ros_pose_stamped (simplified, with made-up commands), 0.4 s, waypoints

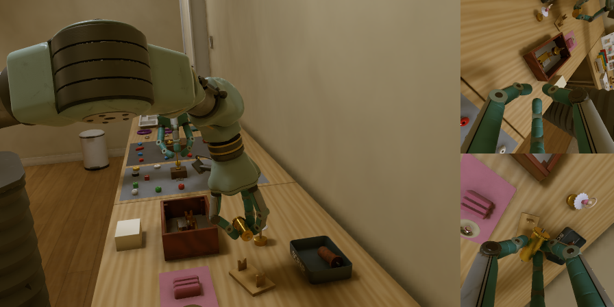R 554 -316 106, 21 0 -98, 95 -23 20, 18, tips 0 -25 147, 8 8 146, -12 8 145. L 593 86 159, -23 -63 -74, -25 -70 67, 20, tips 0 18 147, 16 -9 146, -16 -9 147. Camera 186 -919 453, 47 84 -28, 86 -51 -6
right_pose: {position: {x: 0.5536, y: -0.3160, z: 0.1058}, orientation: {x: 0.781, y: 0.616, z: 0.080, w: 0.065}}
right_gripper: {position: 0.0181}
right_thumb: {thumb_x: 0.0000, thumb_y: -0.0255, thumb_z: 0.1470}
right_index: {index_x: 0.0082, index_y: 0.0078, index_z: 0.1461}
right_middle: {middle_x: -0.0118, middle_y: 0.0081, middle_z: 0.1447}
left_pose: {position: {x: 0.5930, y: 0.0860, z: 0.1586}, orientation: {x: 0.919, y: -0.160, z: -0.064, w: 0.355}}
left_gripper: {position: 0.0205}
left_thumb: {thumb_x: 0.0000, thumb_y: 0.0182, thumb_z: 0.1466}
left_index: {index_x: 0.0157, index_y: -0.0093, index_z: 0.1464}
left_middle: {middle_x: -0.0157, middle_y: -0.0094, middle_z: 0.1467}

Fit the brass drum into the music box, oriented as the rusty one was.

right_pose: {position: {x: 0.5507, y: -0.2673, z: 0.1097}, orientation: {x: 0.937, y: 0.338, z: 0.079, w: 0.030}}
right_gripper: {position: 0.0033}
right_thumb: {thumb_x: 0.0000, thumb_y: -0.0185, thumb_z: 0.1448}
right_index: {index_x: 0.0042, index_y: 0.0019, index_z: 0.1434}
right_middle: {middle_x: -0.0107, middle_y: 0.0065, middle_z: 0.1434}
left_pose: {position: {x: 0.5932, y: 0.0858, z: 0.1585}, orientation: {x: 0.919, y: -0.160, z: -0.064, w: 0.356}}
left_gripper: {position: 0.0206}
left_thumb: {thumb_x: 0.0000, thumb_y: 0.0182, thumb_z: 0.1462}
left_index: {index_x: 0.0157, index_y: -0.0094, index_z: 0.1464}
left_middle: {middle_x: -0.0160, middle_y: -0.0099, middle_z: 0.1465}
